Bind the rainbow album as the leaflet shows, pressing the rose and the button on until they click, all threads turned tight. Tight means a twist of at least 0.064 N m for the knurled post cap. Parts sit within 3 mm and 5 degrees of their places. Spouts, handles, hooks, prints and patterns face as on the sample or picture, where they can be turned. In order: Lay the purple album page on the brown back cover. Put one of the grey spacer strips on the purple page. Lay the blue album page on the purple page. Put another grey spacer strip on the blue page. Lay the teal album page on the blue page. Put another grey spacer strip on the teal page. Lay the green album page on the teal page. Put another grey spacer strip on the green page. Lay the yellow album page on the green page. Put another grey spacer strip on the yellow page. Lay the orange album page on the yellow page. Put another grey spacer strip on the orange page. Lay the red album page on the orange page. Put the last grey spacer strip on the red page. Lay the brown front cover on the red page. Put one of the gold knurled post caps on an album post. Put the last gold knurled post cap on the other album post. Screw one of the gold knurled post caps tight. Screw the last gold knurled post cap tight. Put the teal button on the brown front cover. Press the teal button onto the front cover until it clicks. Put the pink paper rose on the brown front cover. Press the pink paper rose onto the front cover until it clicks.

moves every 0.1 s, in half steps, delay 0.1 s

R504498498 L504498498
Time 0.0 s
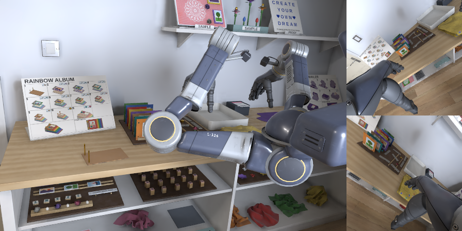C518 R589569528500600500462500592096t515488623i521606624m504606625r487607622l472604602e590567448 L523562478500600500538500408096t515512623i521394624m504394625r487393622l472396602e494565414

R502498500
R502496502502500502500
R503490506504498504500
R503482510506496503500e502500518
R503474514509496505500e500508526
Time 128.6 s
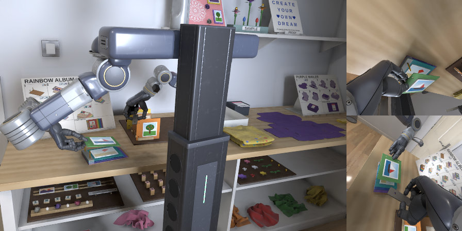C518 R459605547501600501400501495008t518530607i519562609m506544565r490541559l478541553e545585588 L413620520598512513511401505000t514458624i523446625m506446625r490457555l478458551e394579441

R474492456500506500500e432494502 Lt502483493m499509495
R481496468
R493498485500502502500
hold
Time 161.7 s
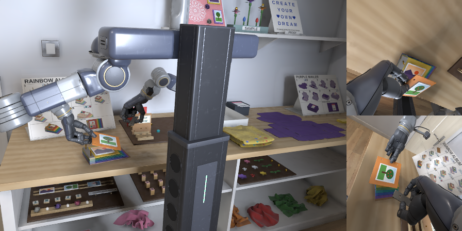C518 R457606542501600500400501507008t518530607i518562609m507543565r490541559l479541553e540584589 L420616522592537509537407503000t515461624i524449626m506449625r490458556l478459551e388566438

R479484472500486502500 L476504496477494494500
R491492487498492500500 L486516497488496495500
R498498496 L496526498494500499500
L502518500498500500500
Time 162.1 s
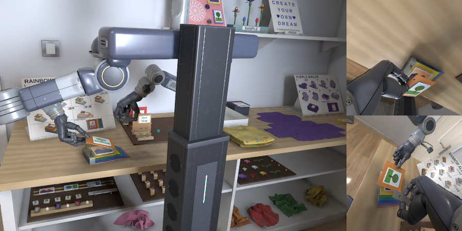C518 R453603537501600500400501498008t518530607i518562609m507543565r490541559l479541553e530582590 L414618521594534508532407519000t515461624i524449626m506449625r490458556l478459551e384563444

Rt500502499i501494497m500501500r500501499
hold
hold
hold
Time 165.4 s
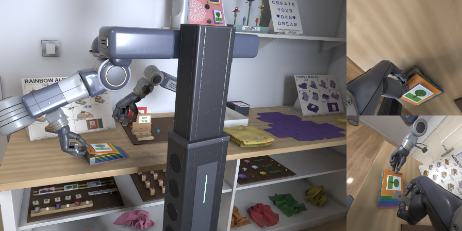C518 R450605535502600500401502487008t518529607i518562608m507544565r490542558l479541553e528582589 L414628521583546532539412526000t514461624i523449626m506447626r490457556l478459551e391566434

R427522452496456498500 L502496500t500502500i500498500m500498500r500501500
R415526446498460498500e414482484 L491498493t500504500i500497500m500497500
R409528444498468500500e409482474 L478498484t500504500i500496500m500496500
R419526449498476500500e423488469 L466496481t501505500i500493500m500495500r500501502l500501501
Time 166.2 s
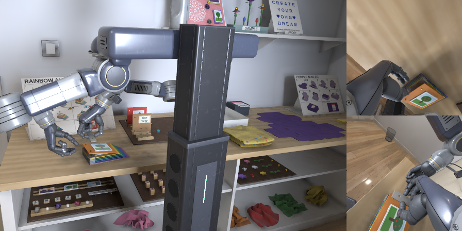C518 R420616517505600498414503450008t518529607i518562608m507544565r490542558l479541553e500577581 L401625518583546532539412526012t515467625i523441626m506440626r490460561l478460555e391564433

R494530497500498500500 L466484501r500500502
R500520498 L484490499l501500502
R504504498500500502500 Lr500500502
Lr500500502l500500502
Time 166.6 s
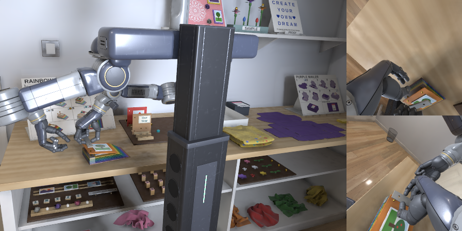C518 R418621516505600498414503449008t518529607i518562608m507544565r490542558l479541553e499579578 L394622518583546532539412526010t515466624i523441626m506440626r490460563l479461557e388561434

Lr500500502l500500502
R502502500498500500500
R502510502491500495500t499502498i501495497
R504520504485498489500
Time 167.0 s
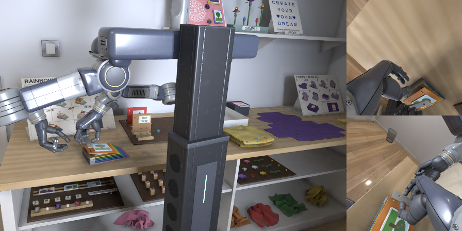C518 R418621516505600497414502449008t518529607i518562608m507544565r490542558l479541553e499579578 L395622518583546532539412526010t515466624i523441626m506440626r490460566l478461560e388561434

R505526506485498489500
R504524504489498491500
R504520502
R504518500
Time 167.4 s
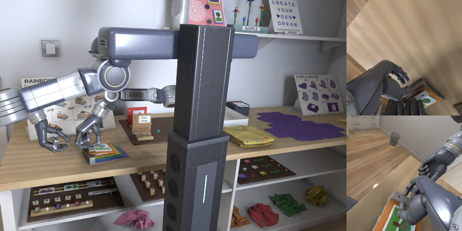C518 R419627516513598487415504447008t518529607i518562608m507544565r490542558l479541553e501583577 L395622518583546532539412526010t515466624i523441626m506440626r490460566l479461560e388561434

R504510500
hold
R504500500
hold
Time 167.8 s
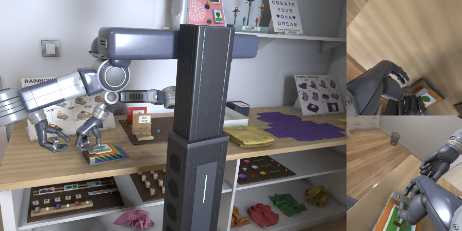C518 R419629516512598487415504447008t518529607i518562608m507544565r490542558l479541553e501583577 L395622518583546532539412526010t515466624i523441626m506440626r490460566l479461560e388561434

hold
R502498500498500500500
hold
R502498500500500500500
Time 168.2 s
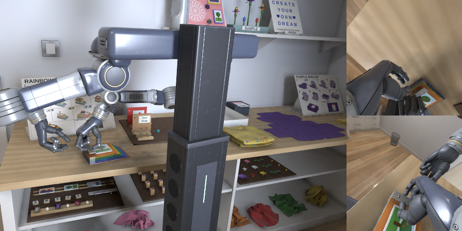C518 R419629516512598486415503447008t518529607i518562608m507544565r490542558l479541553e501584577 L395622518583546532539412526010t515466624i523441626m506440626r490460566l479461560e388561434

hold
hold
R502500500500502498500
R502500500500504496500
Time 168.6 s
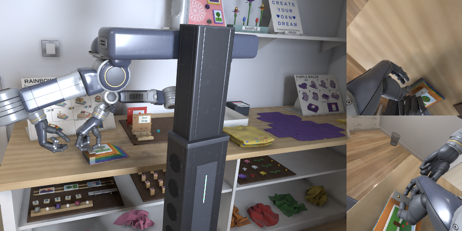C518 R419629516513598486415504448008t518529607i518562608m507544565r490542558l479541553e501583576 L395622518583546532539412526010t515466624i523441626m506440626r490460566l479461560e388561434

R502502500500502496500
R502504500
Re498494502
R502504498
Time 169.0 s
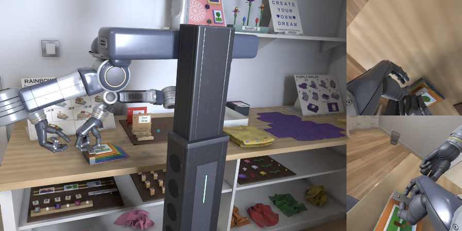C518 R419629516515598486415506448009t518529607i518562608m507544565r490542558l479541553e500583576 L395622518583546532539412526010t515466624i523441626m506440626r490460566l479461560e388561434

hold
hold
R502502500502500498500
R502502498501500494500
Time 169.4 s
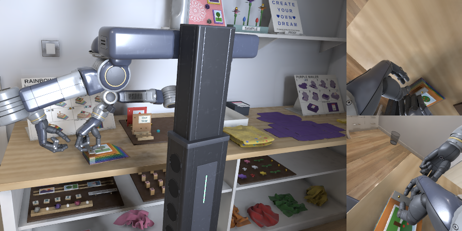C518 R419629516515598486415506448009t518529607i518562607m507544565r490542558l479541553e500582576 L395622518583546532539412526010t515466624i523441626m506440626r490460566l479461560e388561434

hold
R502502498
hold
hold
R502504500
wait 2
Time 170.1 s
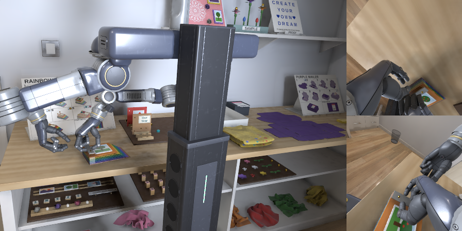C518 R419629516517598487415508448009t518529607i519561607m507544565r490542558l479541553e499582576 L395622518583546532539412526010t515466624i523441626m506440626r490460566l479461560e388561434

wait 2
R502504498502500498500
R502502498502500496500
hold
R504502498
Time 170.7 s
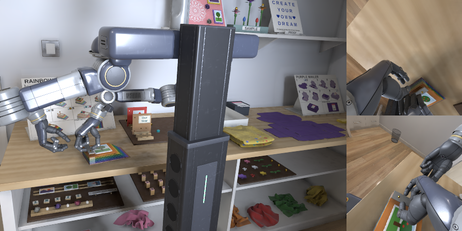C518 R419629516519597487415510448009t518529607i519561607m507544565r490542558l479541553e498581576 L395622518583546532539412526010t515466624i523441626m506440626r490460566l479461560e388561434

R504502500
R504500502
R502500500
hold
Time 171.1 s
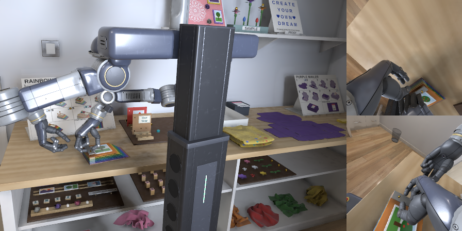C518 R419630516519597487415510448009t518529607i518562607m507544565r490542558l479541553e498581576 L395622518583546532539412526010t515466624i523441626m506440626r490460566l479461560e388561434

hold
R502500500
Rt499503498i500496499
hold
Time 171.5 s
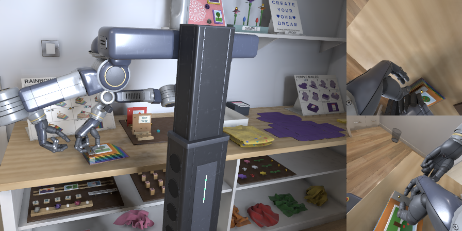C518 R419630516519597487415510448009t518529607i518562608m507544565r490542558l479541553e498581576 L395622518583546532539412526010t515466624i523441626m506440626r490460566l479461560e388561434

hold
R502504500t500502499i501498499
R502508500498502502500t501500500i500500499
R504506500t500498500i500501500
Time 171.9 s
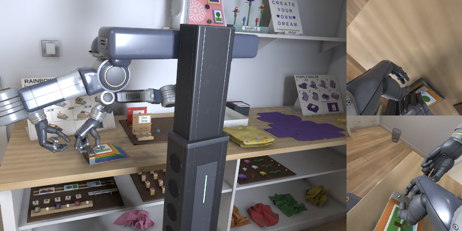C518 R419631516519597487415509449009t518529608i518562608m507544565r490542558l479541553e499582575 L395622518583546532539412526010t515466624i523441626m506440626r490460566l479461560e388561434

R504498500t500496500i500503500
R502478500t499495500i499506500m500500501r500500501l500500501
R504460502t498489500i498514500m500499504r500500503l500499502
R513458509t497484508i497520510m500500506r500500504l501498503
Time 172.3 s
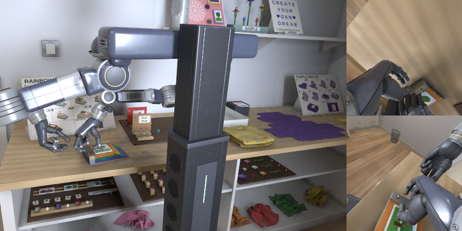C518 R419627516518597486414509449018t517523607i517569608m507544567r490542559l478540554e499581576 L395622518583546532539412526010t515466624i523441626m506440626r490460566l479461560e388561434

R526466520500504502500t498483513i498516514m500500506r500500504l501498503
R546474540502508502500t499489512m500500504r500500502l501499503e547498536
R565482556502512502500i500505506m500500503r500500502l500500502e570504542
R579484569502514502500i500503502r500500502
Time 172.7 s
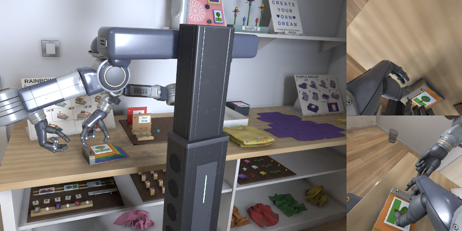C518 R428621525516598486411508454043t515506621i515586622m507544573r490542563l479539558e509581584 L395622518583546532539412526010t515466624i523441626m506440626r490460566l479461560e388561434

R585484575502516502500t500499501l500500501
R590482580504518502500r500499501l500500501e611510524
R592484582504518502500e616506515
R592486584504520502500t500499500r500499501e621506503
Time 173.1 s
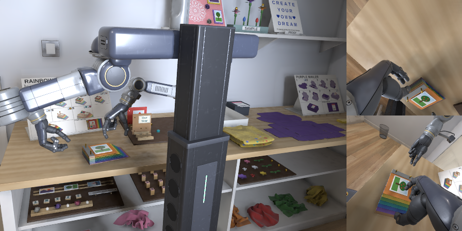C518 R447618543512598487406507467045t515505622i515588623m507544574r490541565l479539559e535584589 L395622518583546532539412526010t515466624i523441626m506440626r490460566l479461560e388561434

R592486586504522502500e622504491
R592488586506524501500e623500479
R592492588506526503500e619498463
R591498590506530503500e616500449
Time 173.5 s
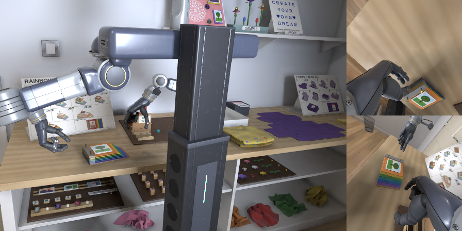C518 R467615562506599489401505486046t515505622i515588623m507544574r490541565l479539559e563585583 L395622518583546532539412526010t515466624i523441626m506440626r490460566l479461560e388561434

R587502590506536503500e607502436
R583512591509544505500e595508421
R583520591511548507500e582510410
R585518591511546505500
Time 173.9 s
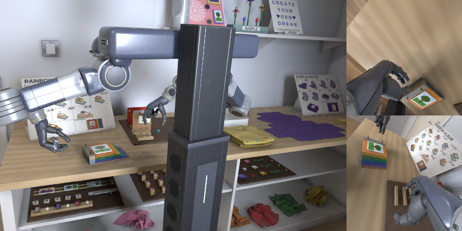C518 R485618582499600494402500518046t515505622i515588623m507544574r490541565l479539559e585587565 L395622518583546532539412526010t515466624i523441626m506440626r490460566l479461560e388561434

R586514588508540503500
R590512586506532503500
R592510586506528503500
R592508586506528503500
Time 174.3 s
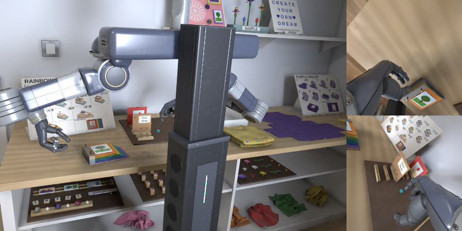C518 R505620602495600500410495544046t515505622i515588623m507544574r490541566l479539559e595586549 L395622518583546532539412526010t515466624i523441626m506440626r490460566l479461560e388561434

R592508584506526503500e519490466
R590506580504524504500e514490477
R587506576504522504500e509492485
R578504567504518504500e507494493
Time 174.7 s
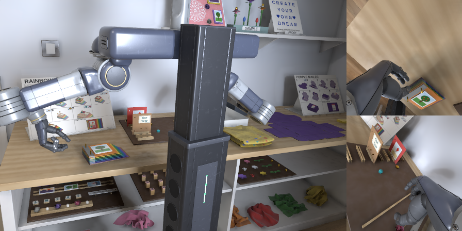C518 R525622620492600505420491560046t515505622i515588623m507544574r490541566l479539559e598585544 L395622518583546532539412526010t515466624i523441626m506440626r490460566l479461560e388561435

R568504558504516502500e504496500
R552510545504512502500e500500502
R537518531502508500500
R522526516502506500500
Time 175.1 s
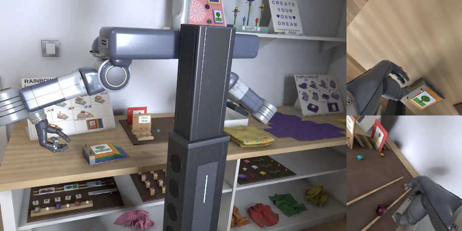C518 R537625631491599508426488567046t515505622i515588623m507544574r490541566l479539559e598584544 L395622518583546532539412526010t515466624i523441626m506440626r490460566l479461560e388561435

R507530505
R502520500
hold
hold
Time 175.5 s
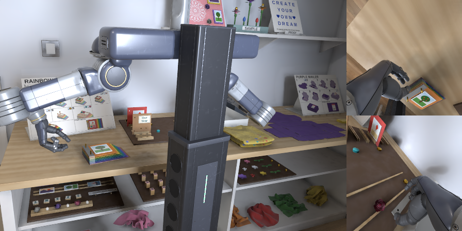C518 R538629632491599509427488567046t515505622i515588623m507544574r490541566l479539559e597586543 L395622518583546532539412526010t515466624i523441626m506440626r490460566l479461560e388561435

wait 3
R500498498
hold
hold
R502510496
R502522496
R502526498
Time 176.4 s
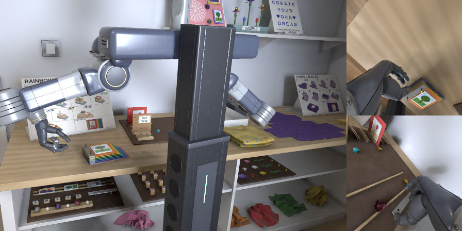C518 R538630632491599509427488567046t515505622i515588623m507544574r490541566l479539559e596587542 L395622518583546532539412526010t515466624i523441626m506440626r490460566l479461560e388561435

R502522498500498500500
R502512498
R500502502
R495500512t498500500
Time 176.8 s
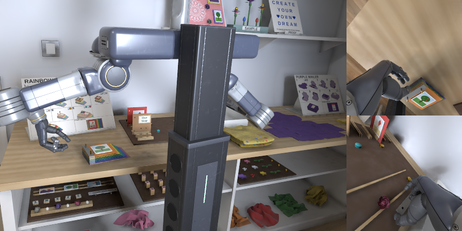C518 R538634632491599508427488567046t515505622i515588623m507544574r490541566l479539559e595589542 L395622518583546532539412526010t515466624i523441626m506440626r490460566l479461560e388561435

R492500525
R491500531
R489500531
R489500531
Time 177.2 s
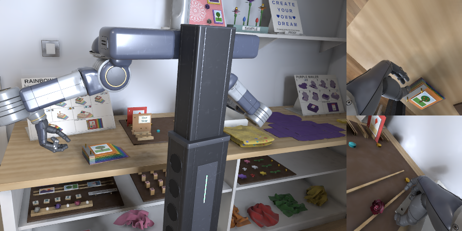C518 R536634637491599508427488567046t514505622i515588623m507544574r490541566l479539559e594588549 L395622518583546532539412526010t515466624i523441626m506440626r490460566l479461560e388561435

R489500531e493488535
R489500531t499501500
R489500531t501501500
R491500531t500501500
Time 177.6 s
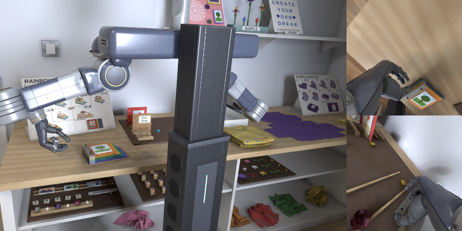C518 R533634644491599508426488567046t513505622i515588623m507544574r490541566l479539559e592585556 L395622518583546532539412526010t515466624i523441626m506440626r490460566l479461560e388561435

R489500531
R489500531
R489500531t499500500
R489500531
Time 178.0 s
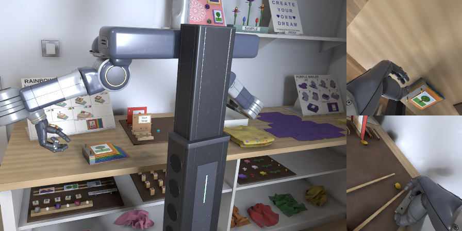C518 R531634651491599508426488567046t514505622i515588623m507544574r490541566l479539559e589584562 L395622518583546532539412526010t515466624i523441626m506440626r490460566l479461560e388561435

R489500531t499501500
R491500531
R491500531t499502499
R489500529t498502499e483488532
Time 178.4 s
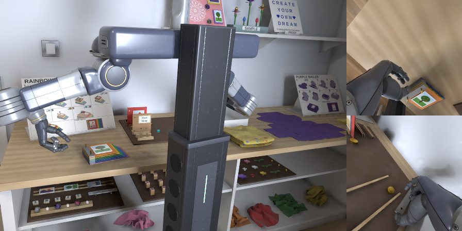C518 R528634659491599508427488567045t513506622i515588623m507544574r490541566l479539559e585582570 L395622518583546532539412526010t515466624i523441626m506440626r490460566l479461560e388561434

R489500529t498502500e483486532
R490498527t501500500
R492498523t499499501
R495498514t500499501
